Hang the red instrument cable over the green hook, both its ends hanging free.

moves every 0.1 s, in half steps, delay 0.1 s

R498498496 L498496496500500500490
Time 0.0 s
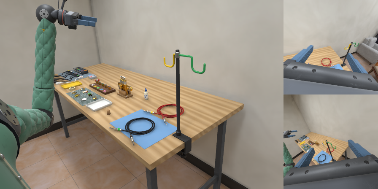C522 R546488366512522597599500488110e592579266 L447505500596523516513513402110e365611465

L506502498
L515514500500500504479
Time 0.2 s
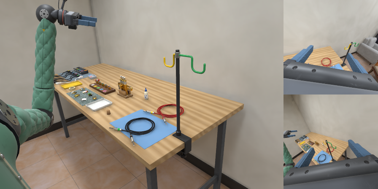C522 R546488366512522597599500488110e592579266 L448506500596523516513513402100e365611465

L531530506499500507500
L545544509498500510490
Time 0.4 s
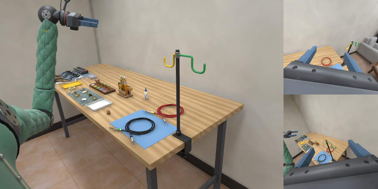C522 R546488366512522597599500488110e592579266 L451509501595525516513513402089e365612464

L560560514497502514500
L568566517498502516490
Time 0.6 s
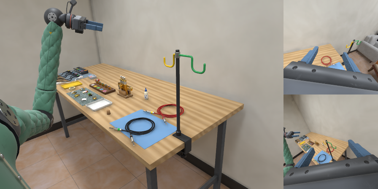C522 R546488366512522597599500488110e592579266 L457516503594530515512512401079e365613464

L573572519498500516500
L573574519496500517489
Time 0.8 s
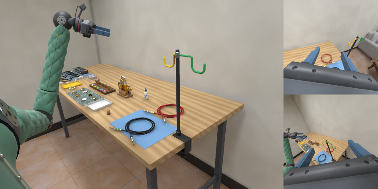C522 R546488366512522597599500488110e592579266 L465524505592536514511512401069e364613463

L571574520496500517500
L570574520496500517490
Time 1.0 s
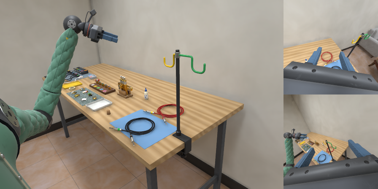C522 R546488366512522597599500488110e592579266 L473532507590542514510511401058e363612464

L572576521496500517500e506486508
L570574522497500519500e510480513
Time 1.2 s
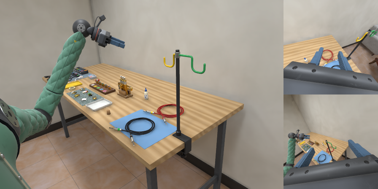C522 R546488366512522597599500488110e592579266 L481541510587548513509510401048e363610464

L568574523497500519500
L568576523497502519500
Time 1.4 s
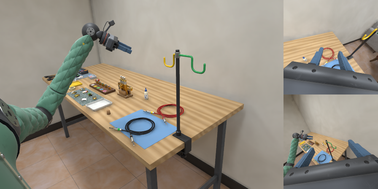C522 R546488366512522597599500488110e592579266 L489549513583554512508509401048e364608466

L565574525497502519500
L566576526495500519500e533472521
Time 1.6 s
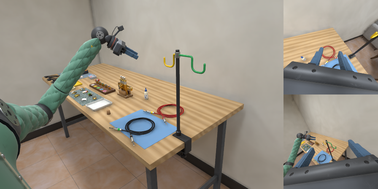C522 R546488366512522597599500488110e592579266 L496558516579560510506508401048e365604468

L565574529495500519500e548480521
L565576531496500521500e561488520
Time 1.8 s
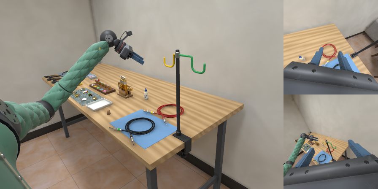C522 R546488366512522597599500488110e592579266 L503566519575566509506507400048e369602470

L562576532497500523500e572496517
L558576534496500521500e580504514
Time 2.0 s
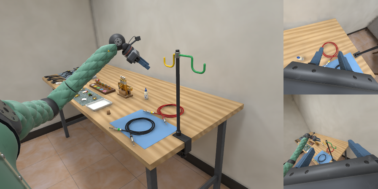C522 R546488366512522597599500488110e592579266 L510575523569572507505505400048e376601472

R498496494 L554576536496502521500e585510510
R498496494 L554580536497502523500e592512507
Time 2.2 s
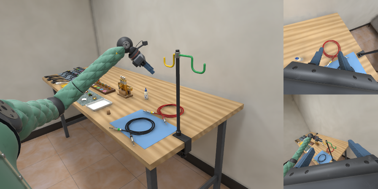C522 R546488366512522597599500488110e592579266 L516584527563578505504504400048e383602473

L551578533498500520500e588512504
L549584529497500519500e584516499
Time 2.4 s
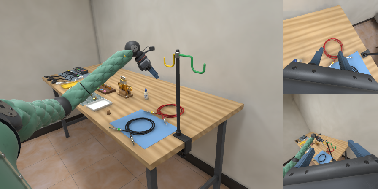C522 R547488366512522597599500488110e592579266 L521593532556583504503503400048e391602473

L545586524497500519500e579516497
L541588520498500516500e573520493
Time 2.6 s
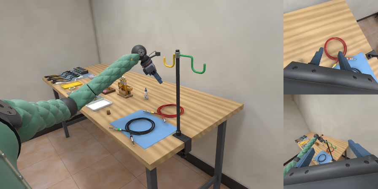C522 R546488366512522597599500488110e592579266 L527603534551586502502501400048e398604473

L534584514498500512500
L530582509499500509500
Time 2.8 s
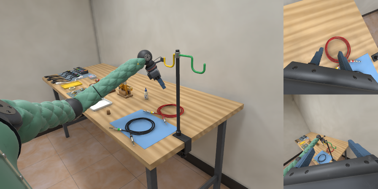C522 R547488366512522597599500488110e592579266 L530613536546589501502500400048e403606472

L524574505501500506500
L519570503500500504500
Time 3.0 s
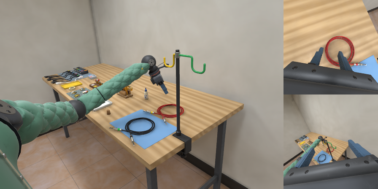C522 R546488366512522597599500488110e592579266 L533621537544590501502500400048e406608471

L513558501
L510542498501500502500
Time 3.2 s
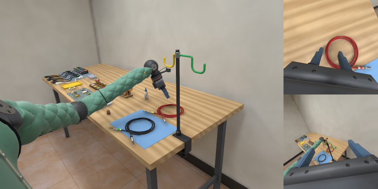C522 R546488366512522597599500488110e592578266 L535628538543590500502500400048e408610471

L506520498
L501504497
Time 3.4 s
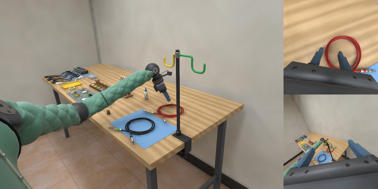C522 R546488366512522597599500488110e592578266 L536631538543591501502500400048e409611470

hold
hold
hold
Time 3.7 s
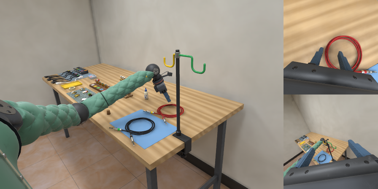C522 R546488366512522597599500488110e592578266 L536632538543591501502500400048e409611470

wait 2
L498492494
hold
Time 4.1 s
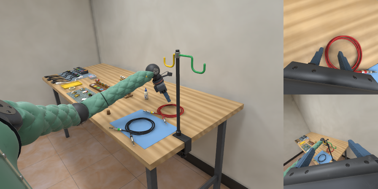C522 R546488366512522597599500488110e592579266 L536631538543591501502500400048e408611470

hold
hold
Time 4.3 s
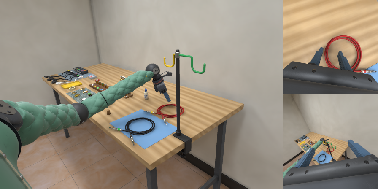C522 R546488366512522597599500488110e592579266 L536631537543591501502500400048e408611470

hold
L499498498
L502504499
L502506499e527512493
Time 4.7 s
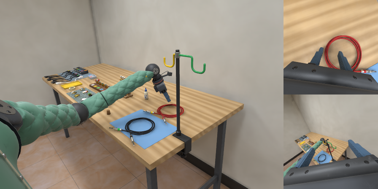C522 R546488366512522597599500488110e592579266 L536631538543591501502500400048e409611470

L502506499e527512493
L502506499e524506496
